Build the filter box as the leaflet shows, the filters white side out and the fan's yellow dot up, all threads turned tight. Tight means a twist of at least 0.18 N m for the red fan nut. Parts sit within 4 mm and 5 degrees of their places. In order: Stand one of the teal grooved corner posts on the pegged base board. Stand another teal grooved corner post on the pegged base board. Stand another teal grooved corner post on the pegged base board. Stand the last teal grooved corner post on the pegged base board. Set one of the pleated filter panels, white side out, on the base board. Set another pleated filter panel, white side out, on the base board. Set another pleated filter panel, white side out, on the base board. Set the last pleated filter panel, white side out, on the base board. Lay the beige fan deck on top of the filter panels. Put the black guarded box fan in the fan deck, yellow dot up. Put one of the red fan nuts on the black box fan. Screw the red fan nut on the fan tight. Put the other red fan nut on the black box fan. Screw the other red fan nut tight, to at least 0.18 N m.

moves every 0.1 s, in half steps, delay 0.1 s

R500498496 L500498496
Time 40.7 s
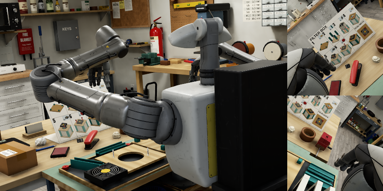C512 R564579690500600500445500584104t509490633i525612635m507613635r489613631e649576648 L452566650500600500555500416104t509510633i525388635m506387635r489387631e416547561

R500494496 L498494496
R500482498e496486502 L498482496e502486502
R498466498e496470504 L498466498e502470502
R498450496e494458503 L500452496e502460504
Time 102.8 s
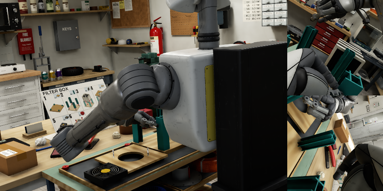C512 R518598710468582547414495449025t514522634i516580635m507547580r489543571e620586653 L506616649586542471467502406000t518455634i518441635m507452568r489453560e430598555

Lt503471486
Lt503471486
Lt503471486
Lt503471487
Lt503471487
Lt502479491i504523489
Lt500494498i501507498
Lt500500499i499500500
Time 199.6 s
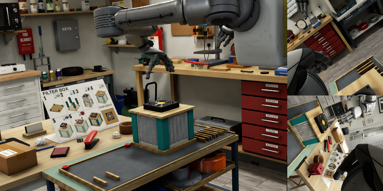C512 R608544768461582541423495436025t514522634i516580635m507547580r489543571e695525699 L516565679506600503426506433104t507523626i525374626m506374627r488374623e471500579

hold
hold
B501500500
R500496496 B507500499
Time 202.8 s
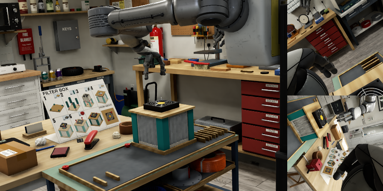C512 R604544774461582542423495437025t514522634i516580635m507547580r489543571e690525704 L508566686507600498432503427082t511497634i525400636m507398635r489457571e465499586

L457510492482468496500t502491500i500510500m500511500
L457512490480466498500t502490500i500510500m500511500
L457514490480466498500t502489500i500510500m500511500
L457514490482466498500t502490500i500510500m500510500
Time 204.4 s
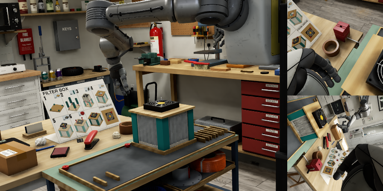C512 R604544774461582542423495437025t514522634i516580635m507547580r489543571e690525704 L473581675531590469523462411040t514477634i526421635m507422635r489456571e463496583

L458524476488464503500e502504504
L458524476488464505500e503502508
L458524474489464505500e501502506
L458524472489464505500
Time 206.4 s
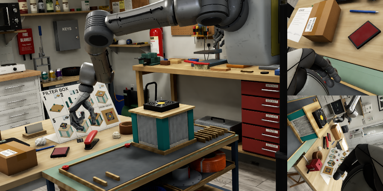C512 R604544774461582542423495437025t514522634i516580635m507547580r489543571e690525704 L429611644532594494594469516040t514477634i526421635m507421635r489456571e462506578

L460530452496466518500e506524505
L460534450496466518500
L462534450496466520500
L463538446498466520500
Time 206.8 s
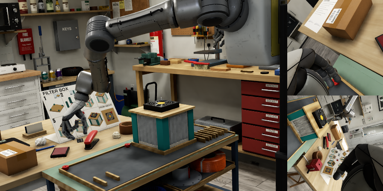C512 R604544774461582542423495437025t514522634i516580635m507547580r489543571e690525704 L420618634521598498590481540040t514477634i526421635m507421635r489456571e463511577

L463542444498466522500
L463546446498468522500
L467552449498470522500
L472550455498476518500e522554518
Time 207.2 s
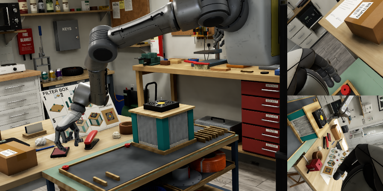C512 R604544774461582542423496437025t514522634i516580635m507547580r489543571e690525704 L411628624506600500580495560040t514478634i526421635m507421635r489456571e465521577

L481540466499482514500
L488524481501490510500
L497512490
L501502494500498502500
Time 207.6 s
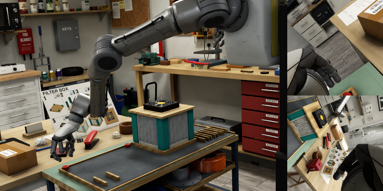C512 R604544774461582542423495437025t514522634i516580635m507547580r489543571e690525704 L408634619499600501575500567040t514478634i526421635m507421635r489456571e468527578

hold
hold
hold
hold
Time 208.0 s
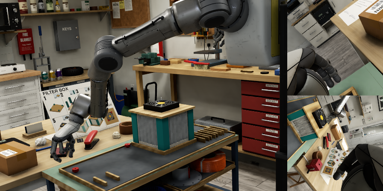C512 R604544774461582542423495437025t514522634i516580635m507547580r489543571e690525704 L408634619499600500574501567040t514478634i526421635m507421635r489456571e468527579

L502498496500506500500
L505498494500512500500
L505498492500522500500
L507498491500530500500
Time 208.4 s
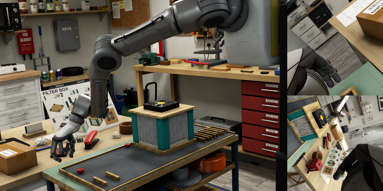C512 R604544774461582542423495437025t514522634i516580635m507547580r489543571e690525704 L409634619499600500580501560040t514478634i526421635m507421635r489456571e467526576

L509500491500534500500
L511500491502536500500e486482473
L511500491502538498500
L511498491502538498500
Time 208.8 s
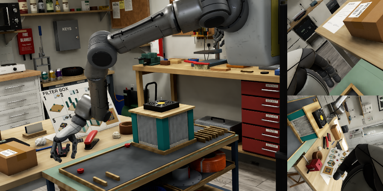C512 R604544774461582542423495437025t514522634i516580635m507547580r489543571e690525704 L410634618499600500592501538040t514478634i526421635m507421635r489456571e463521569

L511498491500538500500
L509498491500538500500
L509500491500538500500
L511500491502538498500e492490473
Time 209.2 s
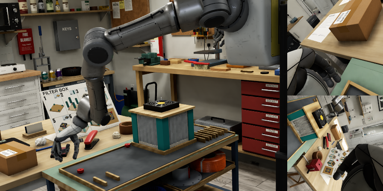C512 R604544774461582542423495437025t514522634i516580635m507547580r489543571e690525704 L412634617499600500599501512040t514478634i526421635m507421635r489456571e461519562

L511498491502538498500
L511498493502538500500
L509500491500538500500
L509498491500538500500
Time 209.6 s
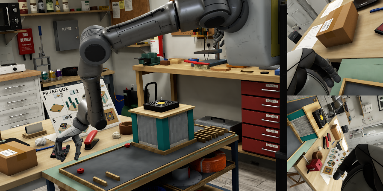C512 R604544774461582542423495437025t514522634i516580635m507547580r489543571e690525704 L415634615499600500599501484040t514478634i526421635m507421635r489456571e460517556

L509498491502538498500
L511500491502538498500
L509498493502538500500e500502474
L509498491502538500500
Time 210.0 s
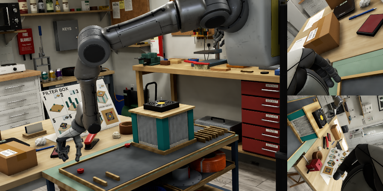C512 R604544774461582542423495437025t514522634i516580635m507547580r489543571e690525704 L417634614499600500591501458040t514478634i526421635m507421635r489456571e459517549

L509498491500536500500
L509500491500536500500
L509500493502536498500
L509498493502534498500
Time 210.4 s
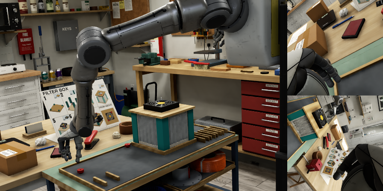C512 R604544774461582542423495437025t514522634i516580635m507547580r489543571e690525704 L419634613499600500576501435040t514478634i526421635m507421635r489456571e460519542

L505498492502526500500
L502498496502518500500
hold
L502498498
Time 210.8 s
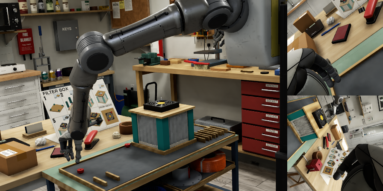C512 R604544774461582542423496437025t514522634i516580635m507547580r489543571e690525704 L419634612499600501567501425040t514478634i526421635m507421635r489456571e461522537

L502498498500500500500
hold
hold
L506498497
L513498491
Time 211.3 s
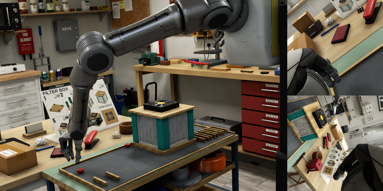C512 R604544774461582542423496437025t514522634i516580635m507547580r489543571e690525704 L420634612499600500567501425040t514478634i526421635m507421635r489456571e461522537

L519498486
L526498482
L524500484
L519500488
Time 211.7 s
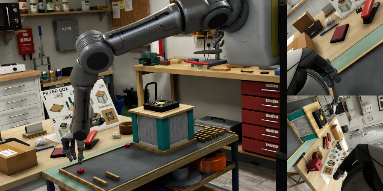C512 R604544774461582542423496437025t514522634i516580635m507547580r489543571e690525704 L424634610499600501567501425040t514478634i526421635m507421635r489456571e461520533

hold
hold
hold
L502508498
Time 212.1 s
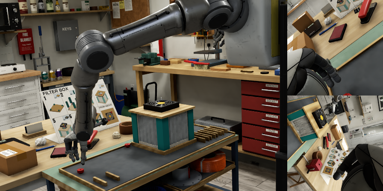C512 R604544774461582542423496437025t514522634i516580635m507547580r489543571e690525704 L425634609499600500567501425040t514478634i526421635m507421635r489456571e462520533

L502518496
L502528496502498502500
L502534496e511538509
L502534496500500502500e511536511
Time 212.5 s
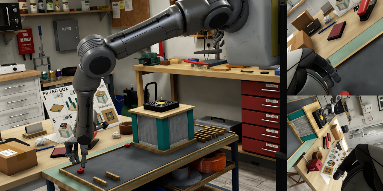C512 R604544774461582542423496437025t514522634i516580635m507547580r489543571e690525704 L426640608499600501567502426040t514478634i526421635m507421635r489456571e463526533

L500526498e509530509
L502518500e507524507
L500510498e506514505
Le504508504
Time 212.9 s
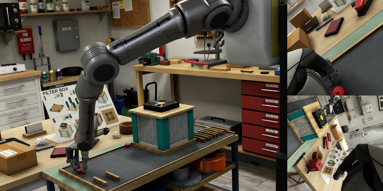C512 R604544774461582542423496437025t514522634i516580635m507547580r489543571e690525704 L425644608498600500567502426040t514478634i526421635m507421635r489456571e465530534

hold
hold
Lt500499500i500502500m500502500
Lt501495500i500505500m500505500
Lm500505500
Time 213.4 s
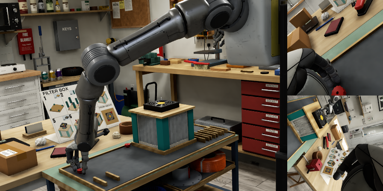C512 R604544774461582542423496437025t514522634i516580635m507547580r489543571e690525704 L425644608498600501567502426036t514476634i526424635m507424635r489456571e465531534

L502498498i500505500m500505500
Lt500497501i500505500m500505500
Li500505500m500505500
Lt501496500i500505500m500505500
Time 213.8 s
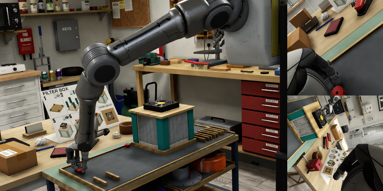C512 R604544774461582542423496437025t514522634i516580635m507547580r489543571e690525704 L426644608498600501567502426025t515471635i526430635m507430635r489456571e465530534

Lt501494500i500505500m500505500
Lt500499500i500505500m500506500
Lt500496499i499502499m500502499
Lt501487496i499504498m500505497r500500498
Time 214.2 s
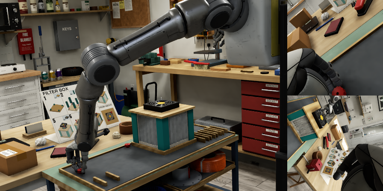C512 R604544774461582542423496437025t514522634i516580635m507547580r489543571e690525704 L426644608498600501567502426021t515472635i526434636m507434636r489456571e465530534

Lt502479493i498507497m499507496r500500497
Lt502479493i498509497m499509496r500500497
Lt502480494i498510497m499510496r500500497
Lt501481495r500500497
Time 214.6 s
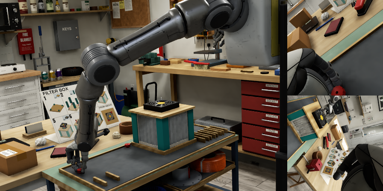C512 R604544774461582542423496437025t514522634i516580635m507547580r489543571e690525704 L425644608498600501567502426018t516468634i525433635m506433635r489456568e465531534

L500496498t501481495i499511497r500500497
L500490498t501481494r500500497
L500480498t501480494r500499497
L500470498t501480494r500499497
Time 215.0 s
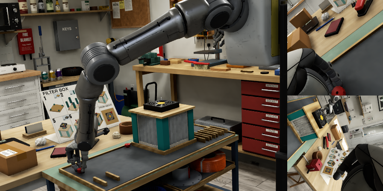C512 R604544774461582542423496437025t514522634i516580635m507547580r489543571e690525704 L425643608498600501567502426018t515468634i526434635m506434635r489456564e464529533

L502462498t501480494
L502456498t501480494r500499498
L500462498t501480494
L500472498t501480494r500499499
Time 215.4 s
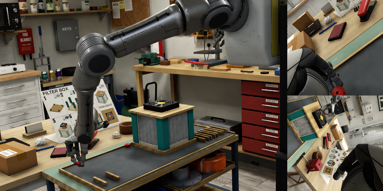C512 R604544774461582542423496437025t514522634i516580635m507547580r489543571e690525704 L425635608498600501567502426018t515468634i526434636m506434635r489455561e462521532

L500486496t501480494r500499499
Lt501480494
Lt501480494
Lt501481494
Lt500481494
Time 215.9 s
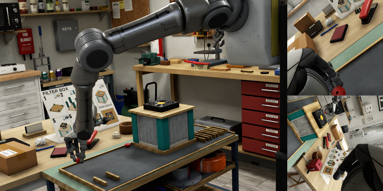C512 R604544774461582542423496437025t514522634i516580635m507547580r489543571e690525704 L425633608498600501567502426018t515468634i526434635m506434635r489454560e461519532

Lt500480494
L502498500t500480494
Lt500480494
Lt500481494
Lt500481494
Lt500480494
Lt500480494
L506494503500498500500t500481494
L515484507500496500500t500481494e492480517
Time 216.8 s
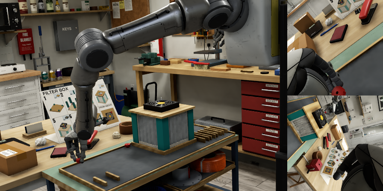C512 R604544774461582542423496437025t514522634i516580635m507547580r489543571e690525704 L426633609498600501567502426018t515468634i526434635m506434635r489454560e461519533

L531468517500494500500t500481494e488462523
L550452529500492500500t500481494e485450529
L567444538500488500500t500481494e484444539
L578438545500486500500t499481494e486444545
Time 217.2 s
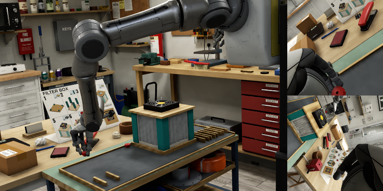C512 R604544774461582542423496437025t514522634i516580635m507547580r489543571e690525704 L435624614498600501572502430018t515468634i526434635m506434635r489454560e459509537

L586438548500484500500t499481494m501509496
L590440550498484498500t499481494
L592444551498484498500t499480494m500509496e497476560
L594448553498484498500t499480494e498480566
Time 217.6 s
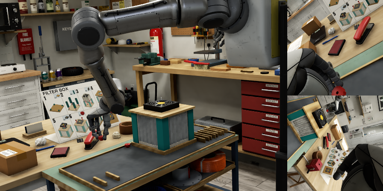C512 R604544774461582542423496437025t514522634i516580635m507547580r489543571e690525704 L453612625499600501579502439018t515468634i526434635m507434635r489454560e457501546

L593450555500486500500t499480494e501490574
L595454555500486500500t499480494e503496575
L597456557500484500500t499480494e508500587
L597458555498484498500t499480494e514502594
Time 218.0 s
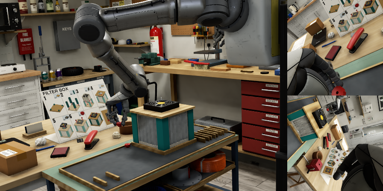C512 R604544774461582542423496437025t514522634i516580635m507547580r489543571e690525704 L472603636499600501585502448018t515468634i526434635m507434635r489454560e458500561

L597458557498486498500t499480494e518504594
L597462557500486498500t499480494e525510599
L597466557500484500500t499480494e531508603
L597466557500484500500t499480494e540508608
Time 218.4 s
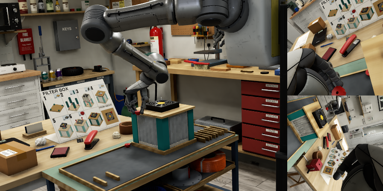C512 R604544774461582542423496437025t514522634i516580635m507547580r489543571e690525704 L492595648500600500591501458018t515468634i526434635m507434635r489454560e463501581

L593470555500486500500t499480494e545514601
L588474548500486500500t499480494e546514591
L573480539500488498500t499481494e542514572
L552488527500492498500t499481494e533506553
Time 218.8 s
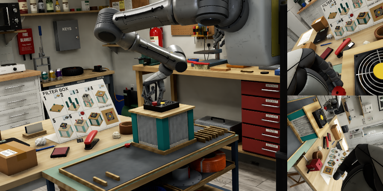C512 R604544775461582542423495437025t514522634i516580635m507547580r489543571e690525704 L510590659500600500594500467018t515468634i526434635m507434635r489454560e471504599

L529494515t499480494e523508532
L512496505t499480494e511502515
L502498498500500500500t499480494e504504504
Lt499481494e502502502
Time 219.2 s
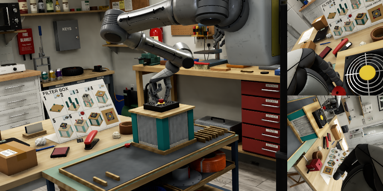C512 R604544774461582542423496437025t514522634i516580635m507547580r489543571e690525704 L514589661500600500595500469018t515468634i526434635m507434635r489454560e474504603

Lt499481494
Lt499480494
Lt499480494
L498500496t499480494
Lt499481494
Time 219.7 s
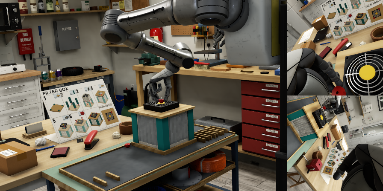C512 R604544774461582542423495437025t514522634i516580635m507547580r489543571e690525704 L514589661500600500595500469018t515468634i526434635m507434635r489454560e474505603

L498502496t499481494
L498504498t499481494
L498508498t499480494
L500508496t499480494
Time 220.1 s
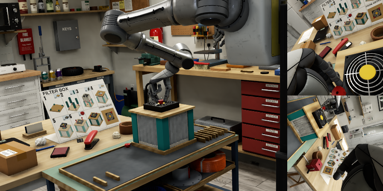C512 R604544774461582542423495437025t514522634i516580635m507547580r489543571e690525704 L514591661500600500595500469018t515468634i526434635m507434635r489454560e474505602

L500510496t499481494
L500510496t499481494
L500508498t499481494
L500504498t499480494
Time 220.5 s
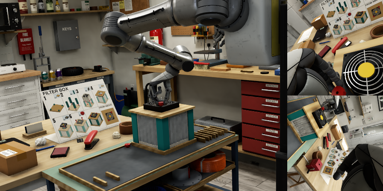C512 R604544774461582542423495437025t514522634i516580635m507547580r489543571e690525704 L514593661500600500595500469018t515469634i526434635m507434635r489454560e474507602

Lt499480494
Lt499480494
Lt499480494
Lt499480494
L498500498500508500500t499479493i497511496
L498500498500544500500t499479493e484478480
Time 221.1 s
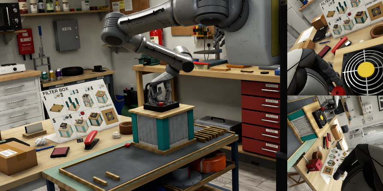C512 R604544774461582542423495437025t514522634i516580635m507547580r489543571e690525704 L514593661500600500594500467018t515469634i526434635m507434635r489454560e474507602

L498500498500584500500t499479493e468456459
L500500496500608500500t499478493
L500500496500612498500t499478493m500508497e458450430
L498500496500614498500t499478493e466452435
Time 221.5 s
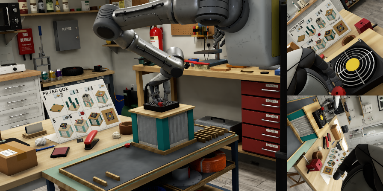C512 R604544774461582542423495437025t514522634i516580635m507547580r489543571e690525704 L514593661499600500554500416019t515469634i525434635m507434635r489454560e467498592

L498500496502614498500t499478493
L500500496502614498500t499478493e482460456
L498500496500614498500t499478493
L498500498500614498500t499478493
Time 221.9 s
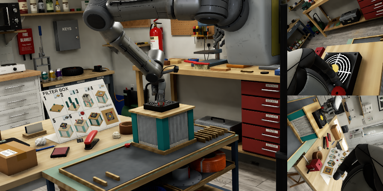C512 R604544774461582542423495437025t514522634i516580635m507547580r489543571e690525704 L514593661499600500476500403019t515469634i525434635m507434635r489454560e463488584

L498500498500614498500t499478493
L498500496500614500500t498478493
L498500496498612500500t498478493e532494567
L500500498498612500500t498478493
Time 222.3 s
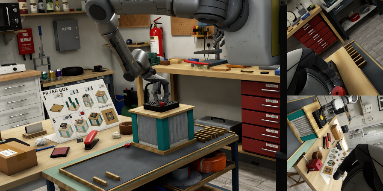C512 R604544774461582542423496437025t514522634i516580635m507547580r489543571e690525704 L514593661500600501414500449019t515469634i525434635m507434635r489454560e467484592

L498500498498614500500t498478493
L500500498498614500500t498478493e551528583
L500500498498612500500t498478493
L500500496498612502500t498478493e557536578
